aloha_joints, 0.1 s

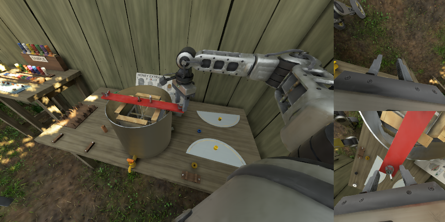R joints 85 61 -86 105 -92 90 137, 435 -286 329, 0 0 -100, 100 -5 0, 56. L joints 72 70 -93 88 -96 70 -16, 425 422 200, -1 0 -100, 59 81 0, 40. Torso joints 475. Base. Head -28 44. Camera 112 -39 672, 64 -34 -69, -47 -88 0
[1.251, 1.217, -1.618, 1.541, -1.675, 1.227, -0.281, 0.37, 1.491, 1.057, -1.507, 1.824, -1.609, 1.575, 2.386, 0.51, 0.475, 0.000, 0.000, 0.000, -0.490, 0.767]

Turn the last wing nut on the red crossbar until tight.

[1.251, 1.216, -1.618, 1.540, -1.675, 1.227, -0.281, 0.37, 1.495, 1.046, -1.504, 1.806, -1.606, 1.580, 2.376, 0.51, 0.475, 0.000, 0.000, 0.000, -0.489, 0.767]
